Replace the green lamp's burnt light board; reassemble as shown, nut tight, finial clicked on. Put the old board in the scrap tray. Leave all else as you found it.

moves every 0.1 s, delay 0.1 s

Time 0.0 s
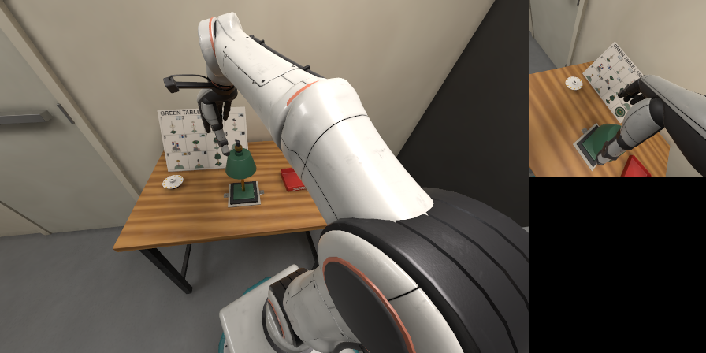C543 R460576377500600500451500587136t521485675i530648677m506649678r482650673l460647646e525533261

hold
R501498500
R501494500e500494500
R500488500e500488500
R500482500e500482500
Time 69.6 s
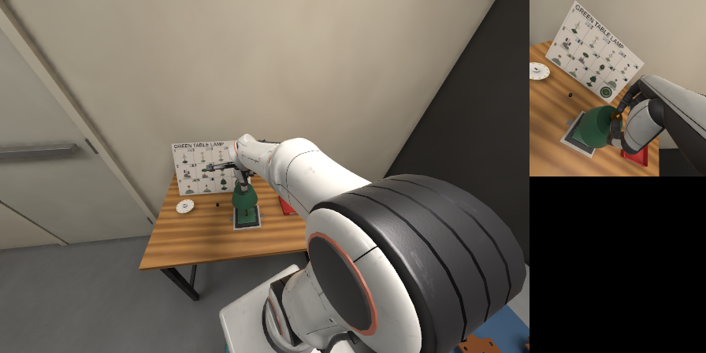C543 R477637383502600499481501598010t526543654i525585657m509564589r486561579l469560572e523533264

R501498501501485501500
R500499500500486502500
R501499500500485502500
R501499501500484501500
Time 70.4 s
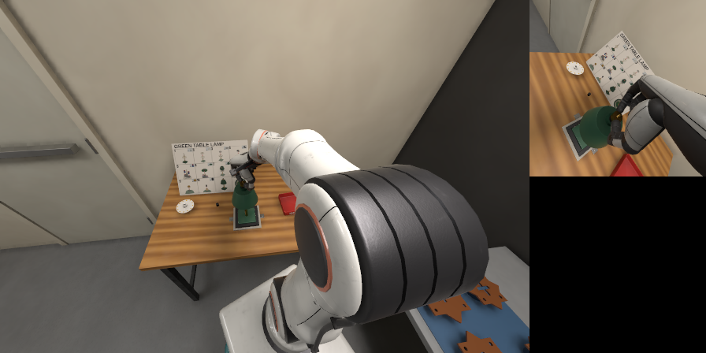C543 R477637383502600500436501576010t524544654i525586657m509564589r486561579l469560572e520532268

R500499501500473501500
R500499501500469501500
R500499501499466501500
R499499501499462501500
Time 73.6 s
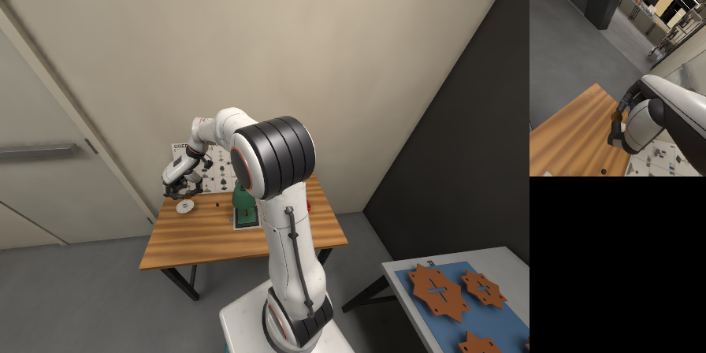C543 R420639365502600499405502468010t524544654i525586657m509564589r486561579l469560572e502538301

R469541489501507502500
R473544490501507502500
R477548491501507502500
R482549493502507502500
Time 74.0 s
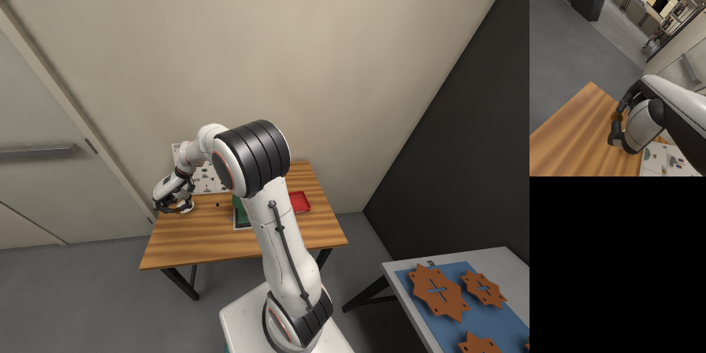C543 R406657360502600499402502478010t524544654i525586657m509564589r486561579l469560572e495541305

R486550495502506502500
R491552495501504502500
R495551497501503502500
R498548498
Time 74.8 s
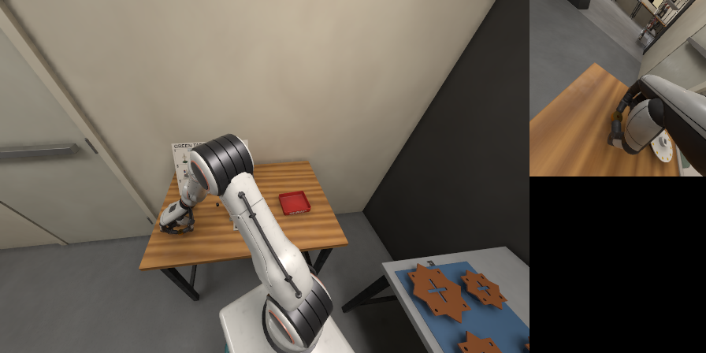C543 R399695358501600499401501486010t524544654i525586657m509564589r486561579l469560572e479555317

R502508500
R502506500
R501504500
hold
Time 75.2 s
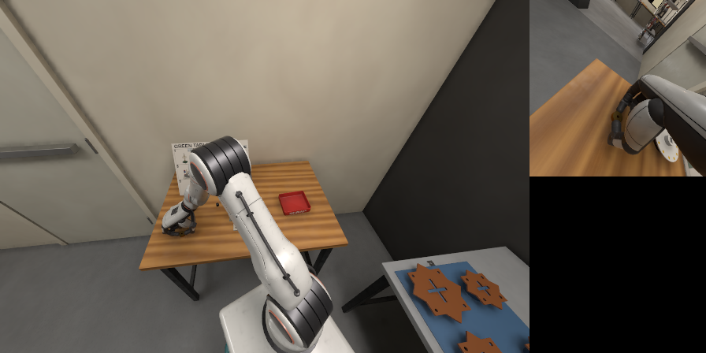C543 R399699358500600500401500486010t524544654i525586656m509564589r486561579l469560572e478557319

hold
R501501499
R501502499
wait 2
R502503500t502506498
hold
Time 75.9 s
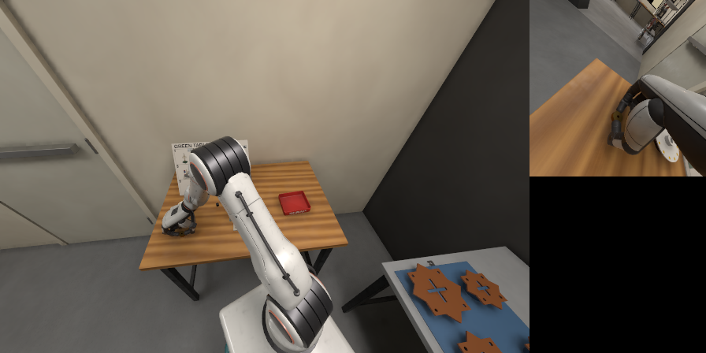C543 R399699358500600500401500486010t524543654i525585656m509564589r486561579l469560572e477557319

hold
R502503499t501505499i501496499
Rt500502500i500499500
Rt500499500i500501500
hold
Rt500498500i500502500
Rt500497500i500503501
Rt499494501i498508501m500499502r500499502l500499502
Rt499493502i498510502m500499508r500500505l500500504
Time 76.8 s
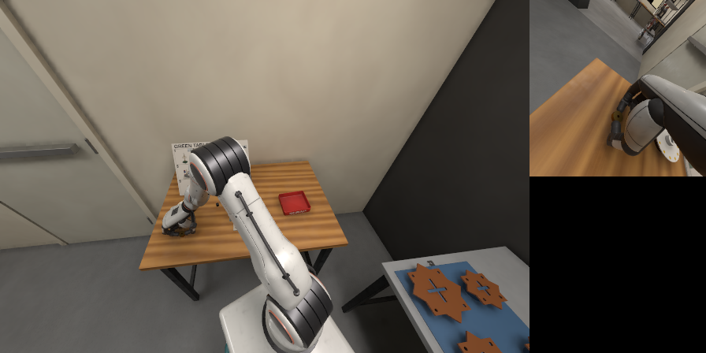C543 R399699358500600500401500486013t524541653i526586655m509564589r486561579l469560572e477557320

Ri498511502m500497511r500498505l500498505
Ri498509503m500498511r500497509l501497508
Rt500496501i499507502m499500508l502496505
R502497500r500501505l501499503
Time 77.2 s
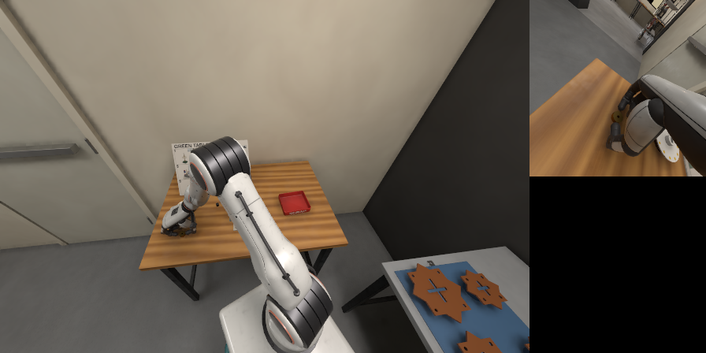C543 R399699358500600500401500486020t524537654i524595655m509561600r486559586l469558578e477557319

R501490500t500497501i499505502m500501503r500500503l501500502
R501479499t501503500i500501500r500499503l500500503
R501470499t500505499i500497499r500499502l500500502
R502459500l500499501
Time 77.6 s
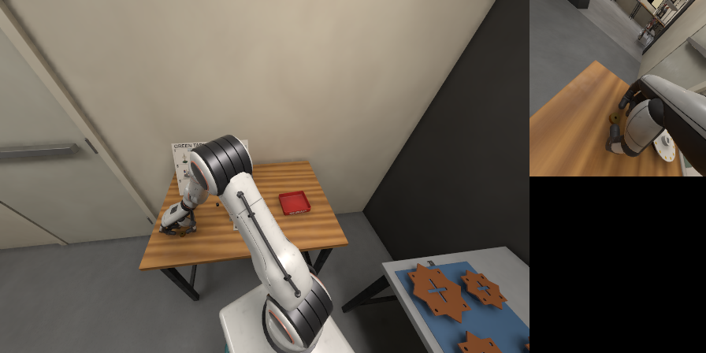C543 R399695358500600500401500486026t524534655i523600657m509562605r486558592l470556583e479555317

R503449501t500501500r500500501
R507445502t500498500i500500501l501500501
R510445503i500501500l501500501
R514447504t500498500
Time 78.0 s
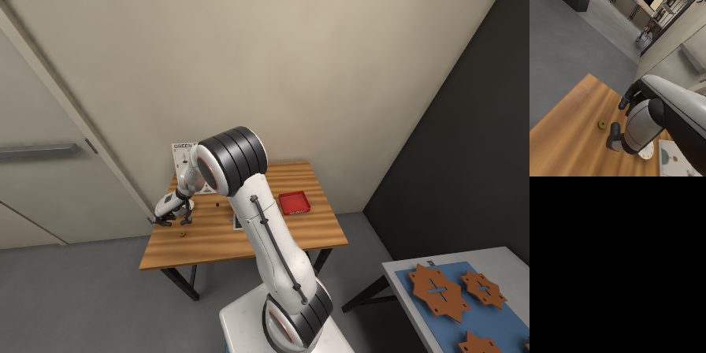C543 R400675359500600501401500486021t524538654i524597656m509562605r486557594l469555584e487546309

R518448505
R523450507
R526452509
R531455511
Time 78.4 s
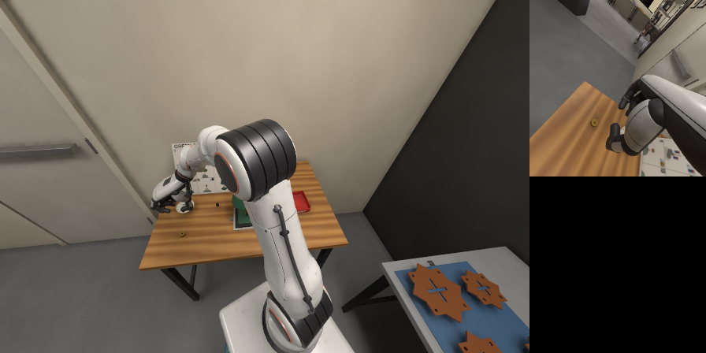C543 R408653361499600501401500487023t524536654i524598656m509562605r486557594l470555585e498539301

R535458511
R538463512
R541466514
R544471515
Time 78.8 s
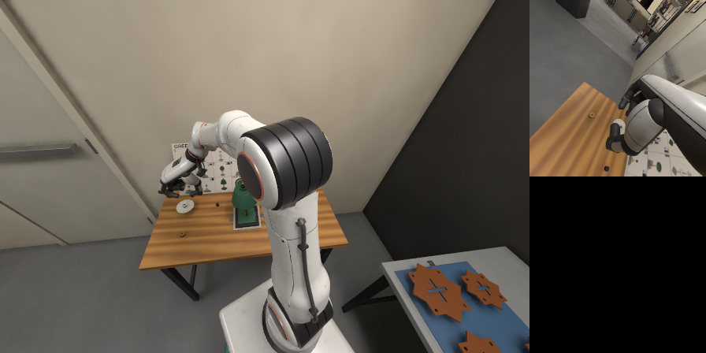C543 R422635366499600501401499487023t524536654i524598656m509562605r486557594l470555585e507535294

R547475515
R549479516
R550483517
R552487517
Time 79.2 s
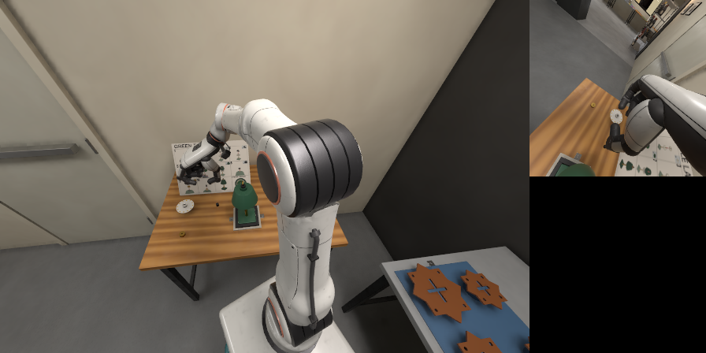C543 R441624372499600501401499487023t524536654i524598656m509562605r486557594l470555585e512534290

R552492517
R552498518
R551504517
R543511514
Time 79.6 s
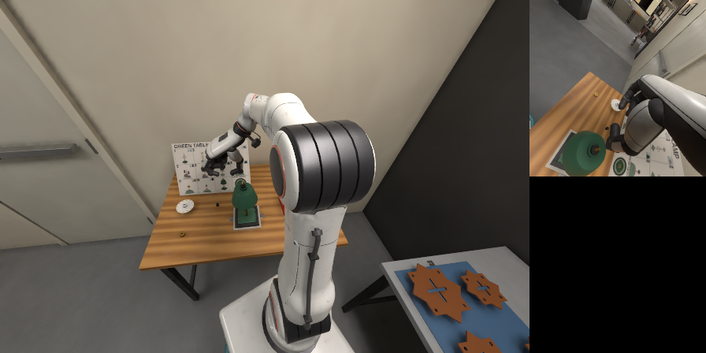C543 R463620380499600500401499487023t524536654i524598656m509562605r486557594l470555585e516534291

R530517510
R516520505
R506519501
R501516500501500499500
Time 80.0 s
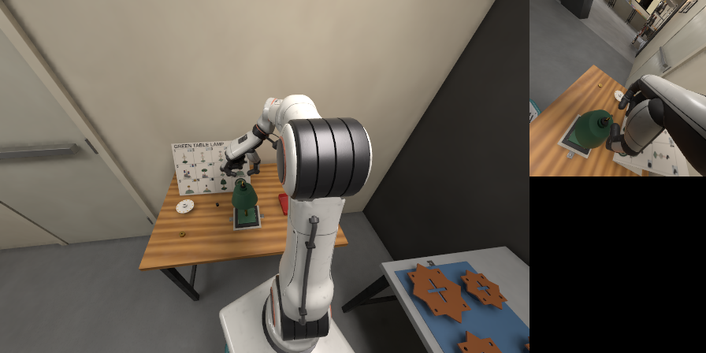C543 R476626384500600500401500487023t524536654i524598656m509562605r486557594l470555585e517535296

R500512500
R500506499
hold
hold
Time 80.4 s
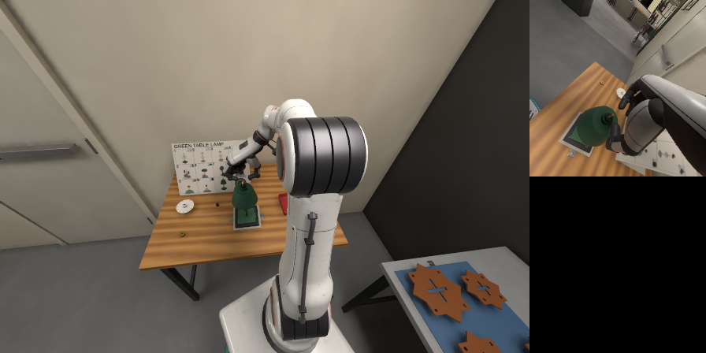C543 R476632385500600500401501487023t524536654i524598656m509562605r486557594l470555585e517535297

hold
hold
R499505495
R498512492
R499519494
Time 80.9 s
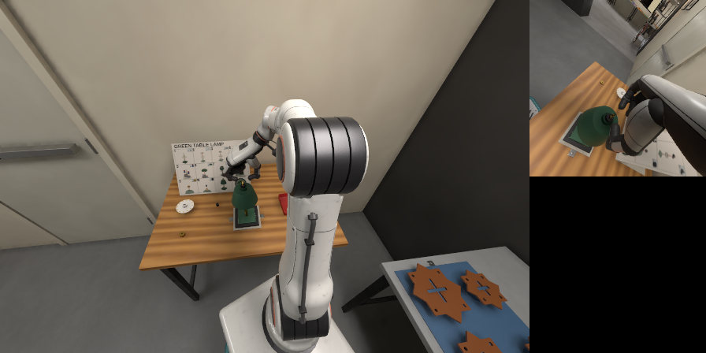C543 R476633384500600500401500487023t524536654i524598656m509562605r486557594l470555585e517535297

R500522497
R500519499
R501513499
R501506499
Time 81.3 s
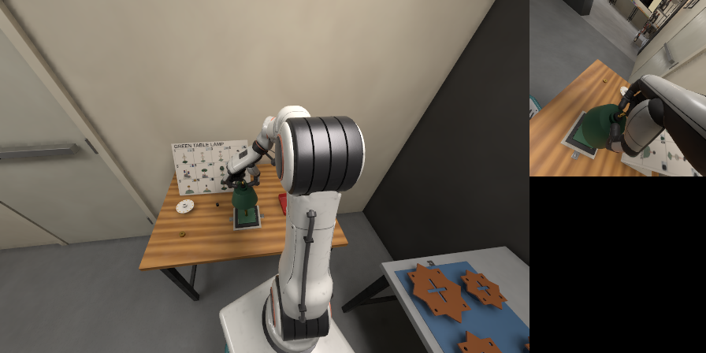C543 R476642382501600500401501487023t524536654i524598656m509562605r486557594l470555585e517536299

hold
Ri500500501
Rt500504501i500498501
Rt500506500i500496500
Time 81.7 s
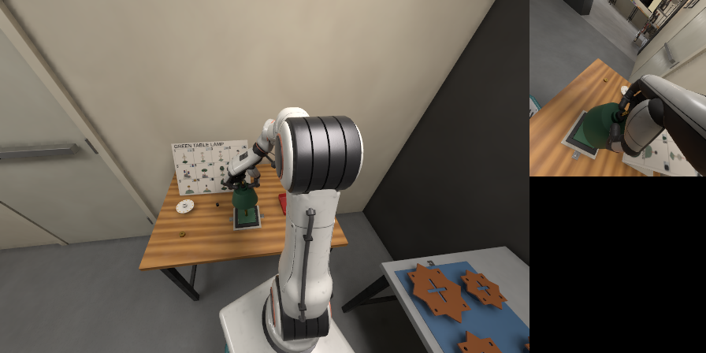C543 R476643382500600500401500487023t524536654i524598656m509562605r486557594l470555585e517536299

Ri500495500
Ri501495500
Rt500496500i500496501
Rt500496500i500496501
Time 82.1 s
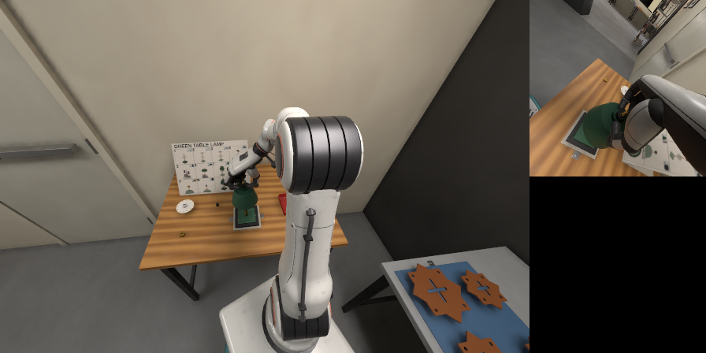C543 R476643382500600500401500487015t524541655i524593656m509562605r486557594l470555585e517536299

Rt500498500i499500500
Rt501505498i501496498m500500498r500500498l500500498
Rt501511497i501492496m500499495r500500496l501500496
Rt501513496i502489495r500500496
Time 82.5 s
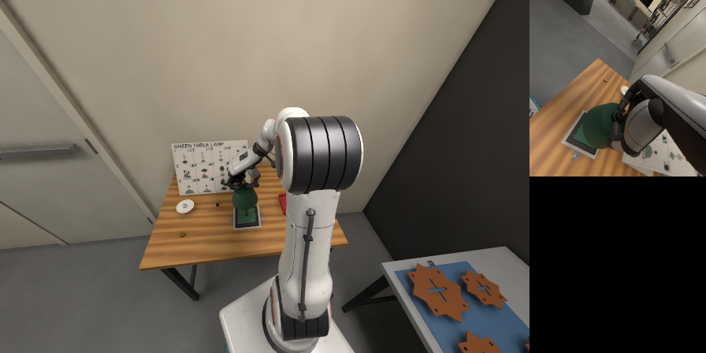C543 R476643382500600500401500487015t524540654i525590656m509562604r486557593l470555584e517536299

Rm500500495r500500496l501501496
Rt501508498i502492498m500500495r500500496l501501496
Rt501504499i501495499r500500496
Rm500500496r500501496l500501497
